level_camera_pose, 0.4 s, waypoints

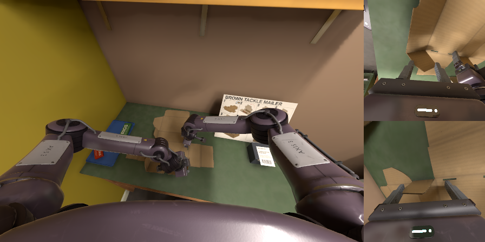R 46 719 414, 4 92 38, -28 37 -88, 106. L 24 670 218, 33 91 25, -14 -21 97, 55. Base. Head 2 52. Camera 757, 0 79 61, 100 0 0
R511680354504592538472537412106 L506668305533591525486479597055 B500500500 E500500

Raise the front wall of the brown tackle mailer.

R511681353504593537472537411108 L504669302536589527490475596054
